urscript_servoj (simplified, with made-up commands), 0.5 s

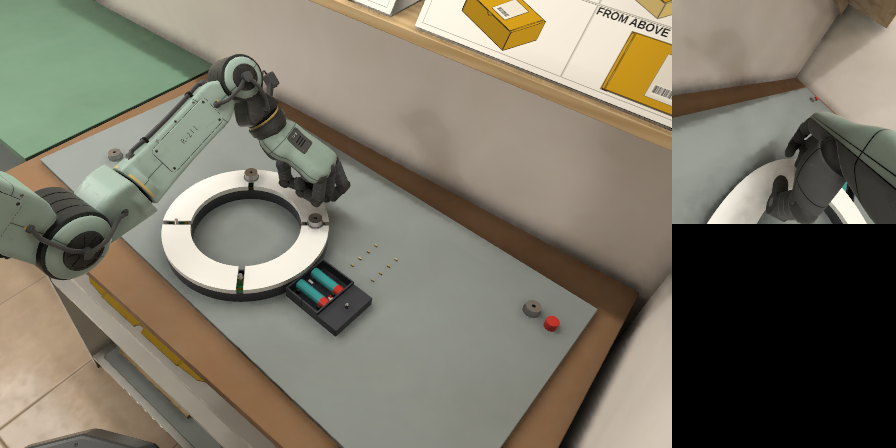R joints -6 25 85 -34 -95 68, 692 -41 828, 5 3 -100, 37 -93 -1, 20, tips 23 29 129, 23 84 131, 8 52 89, -13 48 79. Torso joints 615. Base. Camera 168 -549 1510, 53 45 -72, 68 -73 5
servoj([-0.1103, 0.4397, 1.4753, -0.6008, -1.6549, 1.1916])
rq_move(211)
set_thumb([0.023, 0.029, 0.129])
set_index([0.023, 0.084, 0.131])
set_middle([0.008, 0.052, 0.089])
set_ring([-0.013, 0.048, 0.079])
set_torso([0.615])
set_base([0.000, 0.000, 0.0000])

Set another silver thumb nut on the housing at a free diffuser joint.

servoj([0.1793, 0.4838, 1.3887, -0.4349, -1.3736, 0.9248])
rq_move(212)
set_middle([0.007, 0.053, 0.089])
set_ring([-0.013, 0.048, 0.080])
set_base([0.000, 0.000, 0.0001])
